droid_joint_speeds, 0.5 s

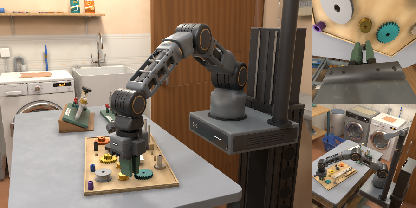R joints -29 55 68 0 57 94, 567 283 54, 1 0 -100, -91 -42 -1, 13. Torso joints 537. Base. Camera 804 1060 439, -36 -90 -24, -93 38 0

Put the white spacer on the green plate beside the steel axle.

[0.33, -0.51, 0.73, 0.00, -0.22, -0.31, 1.00, 0.000, 0.000, 0.000, 0.000]
